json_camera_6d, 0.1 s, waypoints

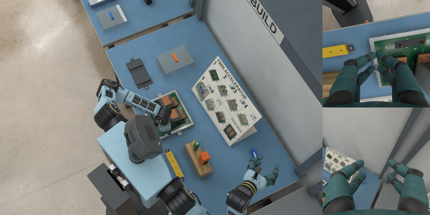R 414 228 1475, 64 -47 61, 77 46 -45, 51, tips 19 -34 131, 19 33 131, -19 33 131, -19 -33 131. L 16 126 2096, 1 41 91, -27 -88 40, 0, tips 19 7 131, 19 -8 131, -19 -11 132, -19 11 132. Base. Camera 2907, -1 -41 -91
{"right": {"position": [0.414, 0.228, 1.475], "rotation": [0.069, -0.750, -0.657, 0.768, 0.460, -0.445], "gripper": 0.051, "thumb": [0.019, -0.034, 0.131], "index": [0.019, 0.033, 0.131], "middle": [-0.019, 0.033, 0.131], "ring": [-0.019, -0.033, 0.131]}, "left": {"position": [0.016, 0.126, 2.096], "rotation": [-0.964, 0.248, -0.097, -0.265, -0.878, 0.399], "gripper": 0.000, "thumb": [0.019, 0.007, 0.131], "index": [0.019, -0.008, 0.131], "middle": [-0.019, -0.011, 0.132], "ring": [-0.019, 0.011, 0.132]}, "base": [0.000, 0.000, 0.000]}

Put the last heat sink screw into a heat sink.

{"right": {"position": [0.414, 0.228, 1.475], "rotation": [0.068, -0.751, -0.657, 0.767, 0.460, -0.446], "gripper": 0.060, "thumb": [0.019, -0.038, 0.131], "index": [0.019, 0.038, 0.132], "middle": [-0.019, 0.038, 0.132], "ring": [-0.019, -0.038, 0.132]}, "left": {"position": [0.001, 0.078, 2.112], "rotation": [-0.918, 0.367, -0.152, -0.397, -0.839, 0.373], "gripper": 0.000, "thumb": [0.019, 0.006, 0.130], "index": [0.019, -0.007, 0.131], "middle": [-0.019, -0.006, 0.131], "ring": [-0.019, 0.006, 0.131]}, "base": [0.000, 0.000, 0.000]}
